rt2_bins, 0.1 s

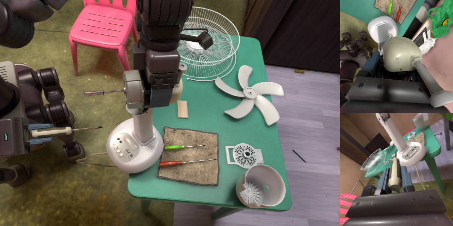R 440 234 879, 22 97 -9, 87 -24 -43, 25. L 539 496 1078, 20 -12 -97, 96 -19 22, 74. Camera 788 368 1447, -42 30 -86, 43 90 10

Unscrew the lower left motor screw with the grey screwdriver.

0 128 128 128 128 128 128 255 128 128 128 128 128 128 79
